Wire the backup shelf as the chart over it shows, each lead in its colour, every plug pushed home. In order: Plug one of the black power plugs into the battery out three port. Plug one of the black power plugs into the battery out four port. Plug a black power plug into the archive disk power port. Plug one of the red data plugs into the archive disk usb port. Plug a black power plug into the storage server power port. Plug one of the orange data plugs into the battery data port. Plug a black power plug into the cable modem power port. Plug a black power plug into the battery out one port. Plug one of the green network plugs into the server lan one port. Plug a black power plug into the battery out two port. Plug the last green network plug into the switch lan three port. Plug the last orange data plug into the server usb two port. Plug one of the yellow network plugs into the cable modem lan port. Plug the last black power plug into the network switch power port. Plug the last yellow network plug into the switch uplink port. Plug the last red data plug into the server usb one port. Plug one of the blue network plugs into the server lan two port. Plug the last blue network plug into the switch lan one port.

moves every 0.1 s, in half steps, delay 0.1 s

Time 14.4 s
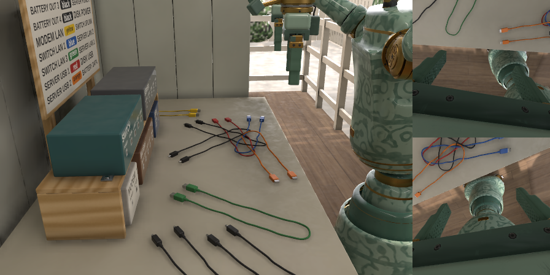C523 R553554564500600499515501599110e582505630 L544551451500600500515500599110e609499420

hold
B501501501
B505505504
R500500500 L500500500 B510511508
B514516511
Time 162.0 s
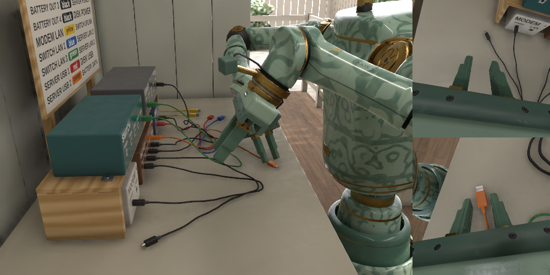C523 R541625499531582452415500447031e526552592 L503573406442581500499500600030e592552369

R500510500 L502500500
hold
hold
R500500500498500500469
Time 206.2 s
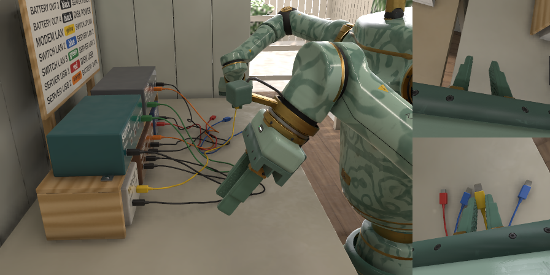C523 R523605582509582556599501483015e568535597 L503573366441581499498499600029e588565331

R475414432502472498500
R477416428500472498500
R477416428500472500500
R475416430500472500500
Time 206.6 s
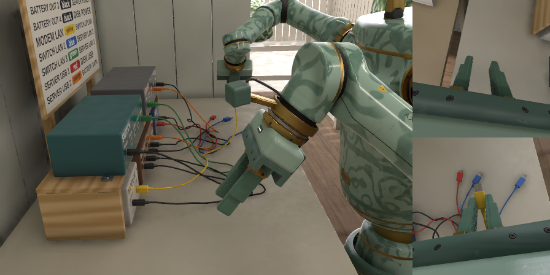C523 R517588567498582557600501504015e562523591 L503573366441581499498499600029e588565331

R475418428500470500500
R473424422500468500500
R471434416500466500500
R467442410500464498500
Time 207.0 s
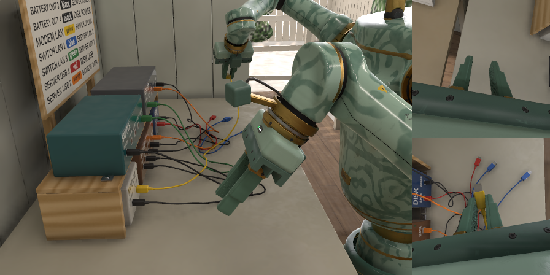C523 R511571550484582555596501526015e556512581 L503573366441581499498499600029e588565331

R465454403500462498500
R465466397498460500500
R464482393498458500500 L500500500500502500500
R464496391498458500500
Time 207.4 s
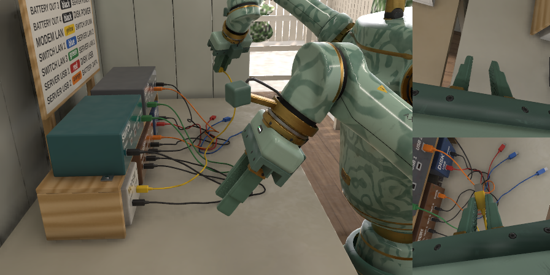C523 R504564529470582549585500553015e548506568 L503573366441581499498500600029e588565331

R464508389498458500500
R464516389498456502500
R464522389498456502500e455522439 L502498500
R464524389498458500500
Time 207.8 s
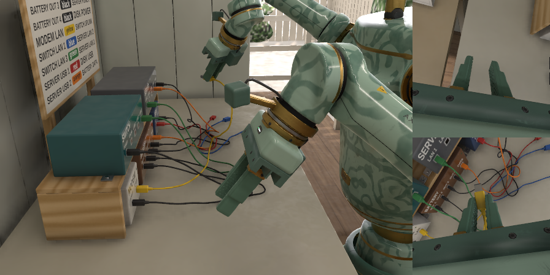C523 R495567503455582536562500578015e539507554 L503573366441581500499500600029e588565331

R464524389498458500500
R466524389498458500500
R466524389498458500500
R466526389498456502500
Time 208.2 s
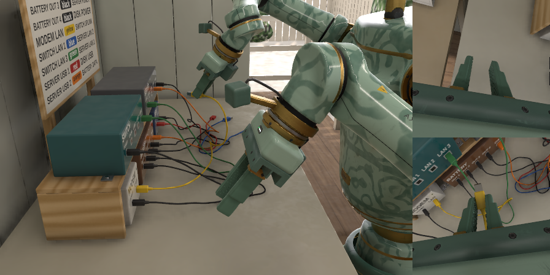C523 R489571482448583523540499592015e532512539 L503573366441581500499500600029e588565331

R466526389498456502500
R466524391498458500500e477542440
R463526397498460500500e479546444
R457528407498464502500e485546450
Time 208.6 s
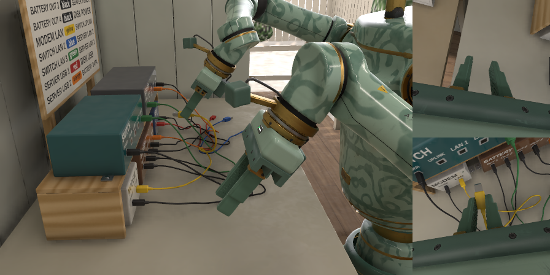C523 R481577460444583506511500599015e527519526 L503573366441581500499500600029e588565331

R449532435498476502500
R445532463498486502500
R448534485
R454528497
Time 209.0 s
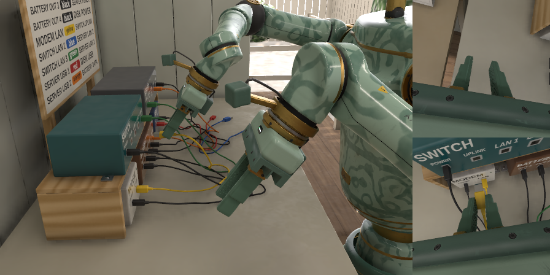C523 R471584450444583499498500600015e525528518 L503573366441581500499500600029e588565331

R472516504
R488506504
hold
hold
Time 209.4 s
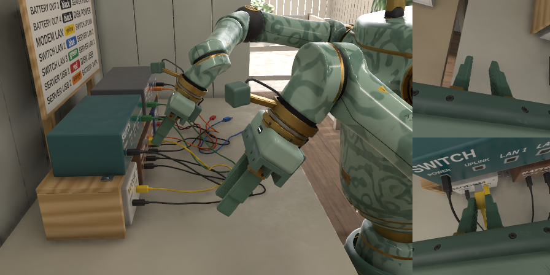C523 R467586450443582499498500600015e525530517 L503573366441581500499499600029e588565331

R488500508
R474500512
R470500510
R476498504
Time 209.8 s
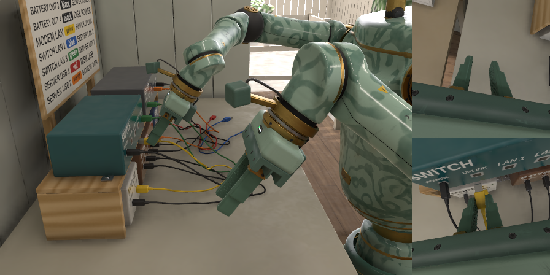C523 R463586452443582499498500600015e525531517 L503573366441581500499499600029e588565331

R480498500
R482498500
hold
hold
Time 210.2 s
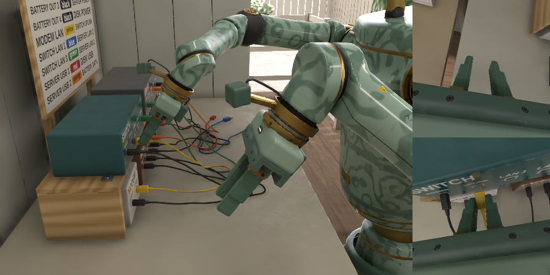C523 R460586452444583499498500600015e525532515 L503573366441581500499499600029e588565331

hold
R484498502
R474498502
R474498500
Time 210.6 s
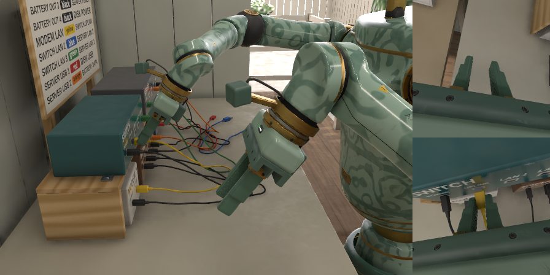C523 R458586452445583499498500600015e525533514 L504573366441581500499500600029e588565331

R476498502
R482498502
R484498502
hold
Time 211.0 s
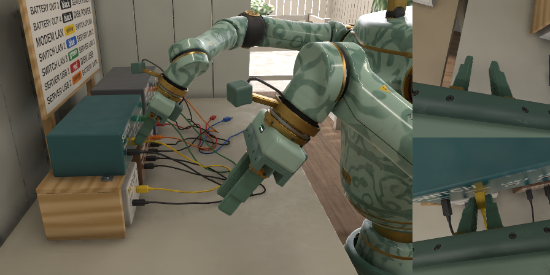C523 R457586451445584499499500600015e525533513 L504573366441581500499499600029e588565331

hold
R490498502
R496496502498500504512
R498496502
hold
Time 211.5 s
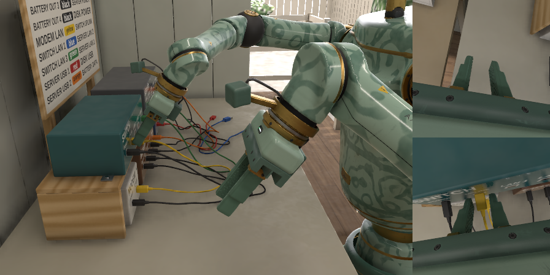C523 R456586452444583498499501600027e525533514 L503573366441581500499499600029e588565331

hold
R504496500
R520482500
R540464503500500502500
